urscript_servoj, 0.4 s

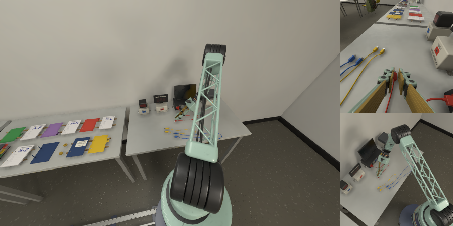R joints 70 69 89 -137 -62 26, 455 -586 47, 42 60 -68, 77 -63 -8, 15. Torso joints 276. Base. Camera 28 143 911, 42 -59 -69, -81 -59 0
servoj([1.2280, 1.2048, 1.5572, -2.3905, -1.0813, 0.4586])
rq_move(234)
set_torso([0.276])
set_base([0.000, 0.000, 0.0000])

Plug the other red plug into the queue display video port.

servoj([1.1972, 1.2616, 1.4191, -2.5468, -1.2178, 0.7154])
rq_move(220)
set_base([0.000, 0.000, 0.0006])
